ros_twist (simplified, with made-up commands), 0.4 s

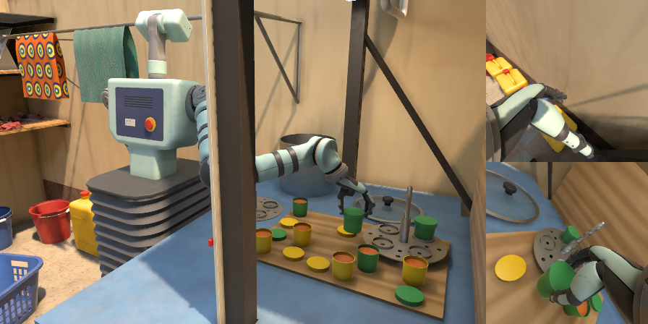R 52 -701 879, 1 1 -100, 36 -93 -1, 51, tips 11 10 104, 18 74 105, 3 74 105. L 434 80 930, 44 -57 -70, -47 -81 36, 81, tips 13 10 103, 18 -89 104, 3 -90 105. Base. Camera -869 -902 1298, 82 50 -29, 52 -86 -2

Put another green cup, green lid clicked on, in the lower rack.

right_twist: {linear: {x: -0.005, y: -0.218, z: 0.001}, angular: {x: 0.01, y: -0.01, z: -0.30}}
right_gripper: {position: 0.037}
right_thumb: {thumb_x: 0.000, thumb_y: 0.000, thumb_z: 0.000}
right_index: {index_x: 0.000, index_y: 0.000, index_z: 0.000}
right_middle: {middle_x: 0.000, middle_y: 0.000, middle_z: 0.000}
left_twist: {linear: {x: 0.000, y: 0.000, z: 0.000}, angular: {x: 0.00, y: 0.00, z: 0.00}}
left_gripper: {position: 0.081}
left_thumb: {thumb_x: 0.000, thumb_y: 0.000, thumb_z: 0.000}
left_index: {index_x: 0.000, index_y: 0.000, index_z: 0.000}
left_middle: {middle_x: 0.000, middle_y: 0.000, middle_z: 0.000}
cmd_vel: {linear: {x: 0.000, y: 0.000}, angular: {z: 0.000}}
